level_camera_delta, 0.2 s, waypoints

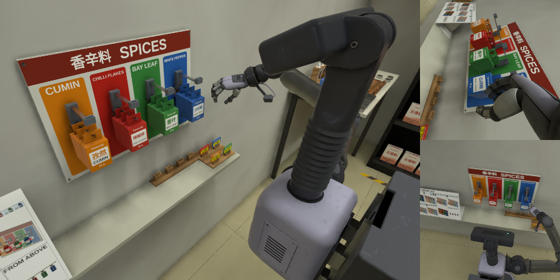R 55 378 763, -35 88 32, -94 -30 -19, 27, tips 12 19 105, 18 59 105, 3 59 105, -10 60 102. Base. Camera 1522, 3 58 81, 100 -4 0

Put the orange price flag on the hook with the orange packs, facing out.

R516579525467527499500t500500500i500500500m500500500r500501500 B500500500
